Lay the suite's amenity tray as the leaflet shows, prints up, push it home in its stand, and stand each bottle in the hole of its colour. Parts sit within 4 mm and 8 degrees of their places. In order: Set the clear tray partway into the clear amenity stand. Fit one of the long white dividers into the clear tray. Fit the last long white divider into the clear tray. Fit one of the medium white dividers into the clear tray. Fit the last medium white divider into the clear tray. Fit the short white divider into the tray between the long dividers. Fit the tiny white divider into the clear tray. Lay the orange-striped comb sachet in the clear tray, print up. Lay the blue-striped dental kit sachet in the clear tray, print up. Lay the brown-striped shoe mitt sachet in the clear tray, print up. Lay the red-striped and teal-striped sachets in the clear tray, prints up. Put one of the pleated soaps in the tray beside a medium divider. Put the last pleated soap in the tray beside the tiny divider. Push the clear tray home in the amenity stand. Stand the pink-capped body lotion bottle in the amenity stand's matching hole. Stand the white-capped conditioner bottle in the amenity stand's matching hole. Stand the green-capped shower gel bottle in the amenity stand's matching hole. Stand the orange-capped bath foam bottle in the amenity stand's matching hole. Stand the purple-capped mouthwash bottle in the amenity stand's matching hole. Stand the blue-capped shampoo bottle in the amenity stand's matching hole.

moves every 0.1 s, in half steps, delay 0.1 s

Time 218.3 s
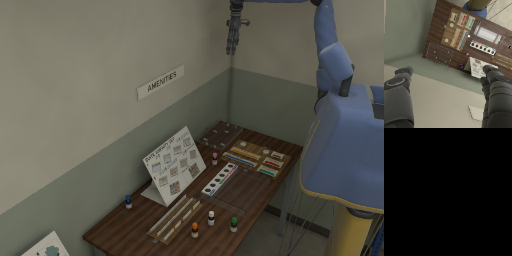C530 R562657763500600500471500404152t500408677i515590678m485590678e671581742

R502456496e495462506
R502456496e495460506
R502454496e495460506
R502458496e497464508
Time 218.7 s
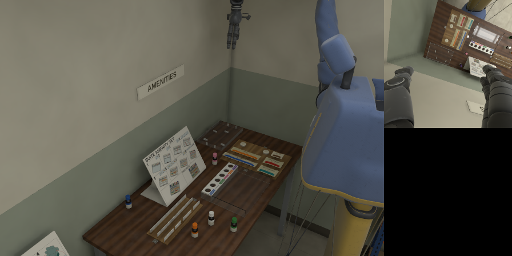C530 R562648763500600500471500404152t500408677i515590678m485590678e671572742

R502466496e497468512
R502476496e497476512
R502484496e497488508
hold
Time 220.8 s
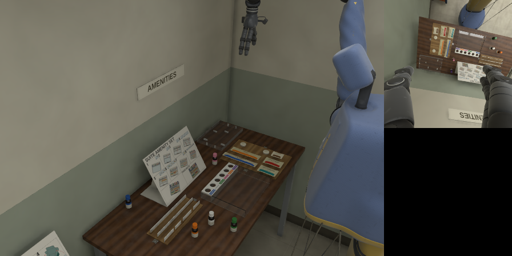C530 R578642709500600500454500411152t500408677i515590678m485590678e682564671

B488568477
B489565478
B490560479
B490555481
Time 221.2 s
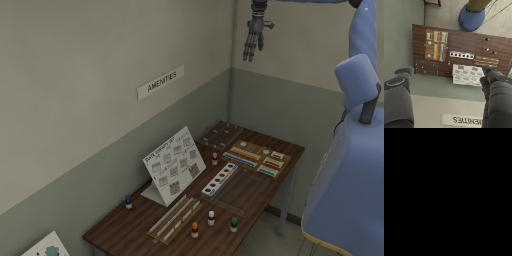C530 R581642688500600500449500414152t500408677i515590678m485590678e683564643

B491549483
B492542486
B494535488
B495527491
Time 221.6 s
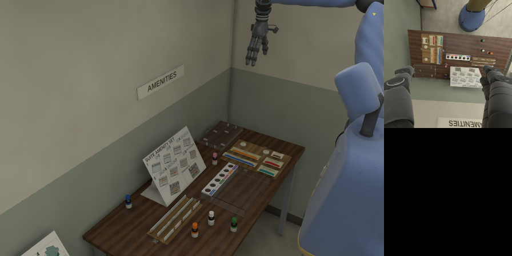C530 R583642674500600500445500416152t500408677i515590678m485590678e683564624

B497519493
B498510496
hold
hold
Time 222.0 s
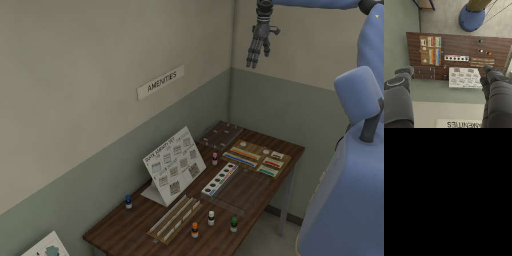C530 R583642670500600500444500417152t500408677i515590678m485590678e683564619

hold
hold
hold
hold
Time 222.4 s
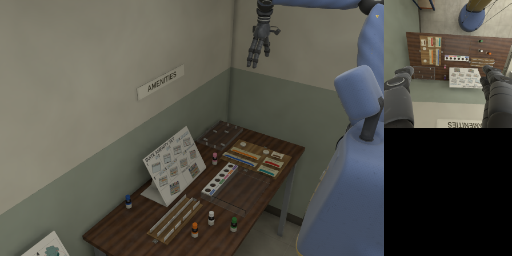C530 R584642670500600500444500417152t500408677i515590678m485590678e683564619

hold
hold
hold
B503500500
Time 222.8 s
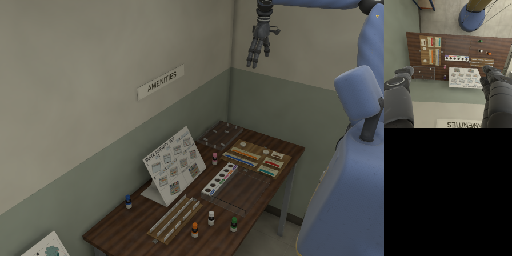C530 R584642670500600500444500417152t500408677i515590678m485590678e683564619

R501496494 B512502501
B524503502
B533504502
B538505502
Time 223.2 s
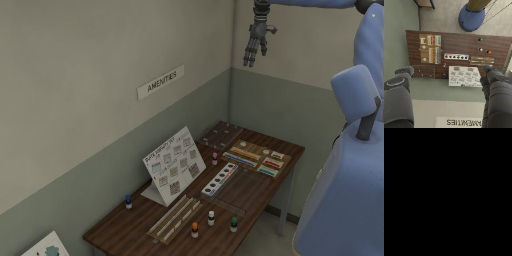C530 R578641672500600500444500417152t500408677i515590678m485590678e677564621

B538506502
B534505502
B524503502
B512501501
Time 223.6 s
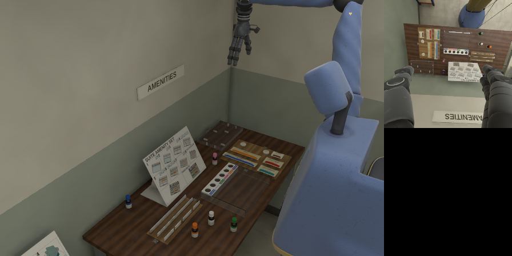C530 R559643680501600500445500417152t500408677i515590678m485590678e661564629

hold
hold
hold
hold
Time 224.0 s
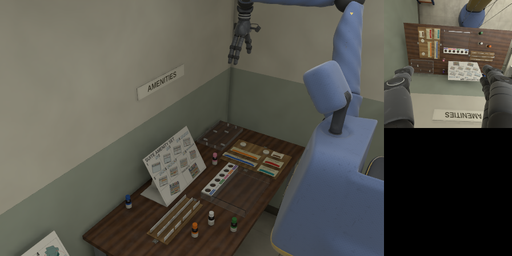C530 R562641679500600500445500417152t500408677i515590678m485590678e661564629

hold
hold
hold
hold
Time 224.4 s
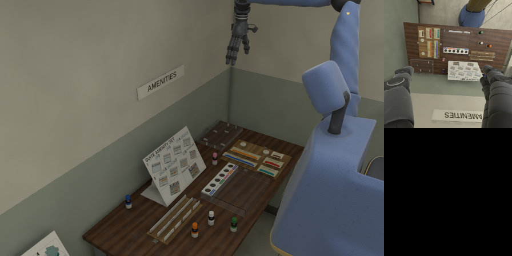C530 R559643680501600500445500417152t500408677i515590678m485590678e659564630

hold
hold
hold
R498498498
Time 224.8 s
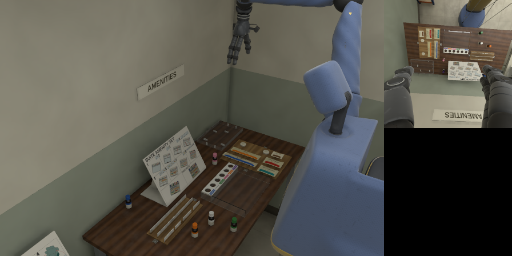C530 R560642679500600500445500417152t500408677i515590678m485590678e660564630

R502498500
R508496501500498502500
R512496503
R513496507502496504500
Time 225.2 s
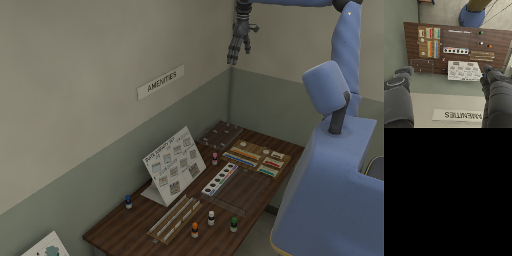C530 R561642680500600500445499416152t500408677i515590678m485590678e661564630

R511496509502496504500
R513498511502496504500e516506505
R515498515499494506500e520508506
R519498516499494506500e525510508
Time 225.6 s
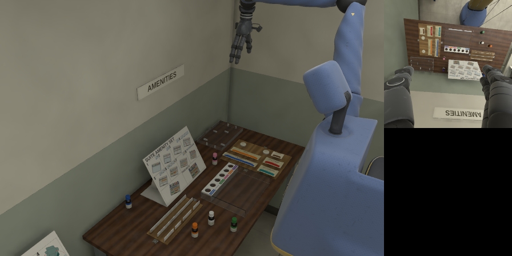C530 R564642684497600500448498415152t500408677i515590678m485590678e664565630

R523498518501494506500e531514511
R524500522503492508500e533514511
R526500524501492508500e535516511
R526500524501490510500e537518511
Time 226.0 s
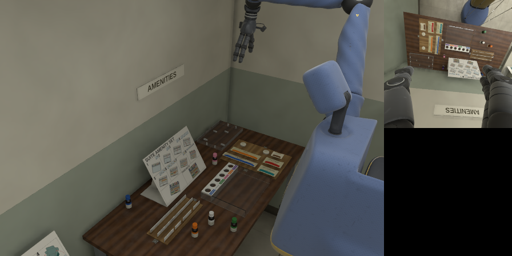C530 R569643690490600500454496411152t500408677i515590678m485590678e673567632

R526502524503490510500e539520511
R528504526503490510500e543522512
R530506529503490510500e545524514
R531506531503488512500e549528514
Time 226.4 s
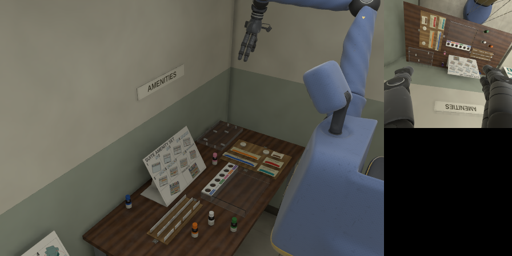C530 R574644697483599500461493408152t500408677i515590678m485590678e682571633

R533510531505486512500e549530514
R531510531505486512500e551532514
R531514531505486514500e551536516
R531516533505486514500e553538515
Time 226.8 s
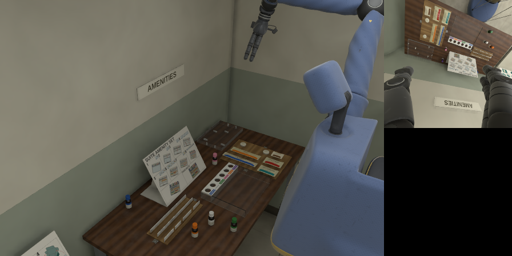C530 R580647704475597500470493405152t500408677i515590678m485590678e690576635

R531518533507486515500e553542517
R527518532507484517500e555544517
R527522532507484517500e555548517
R527526530509484517500e553552519
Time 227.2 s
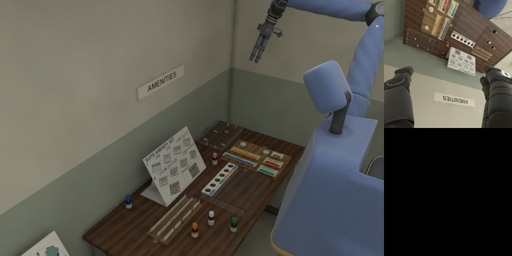C530 R587652713462593500484494401152t500408677i515590678m485590678e705586638

R524528530509484517500e553556519
R522530528508484519500e551558518
R522532530509484517500e548560520
R522534528509486517500e546562520
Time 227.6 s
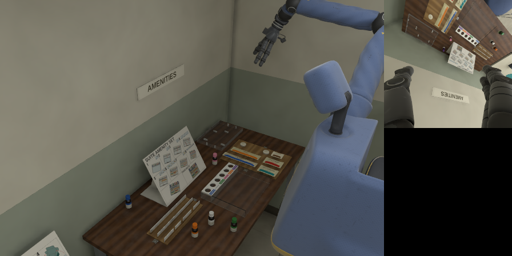C530 R591658719452588500496497400152t500408677i515590678m485590678e713594640

R522536528509488517500e546564520
R522540528509490515500e543564518
R524542530509490515500
R526546528507492513500
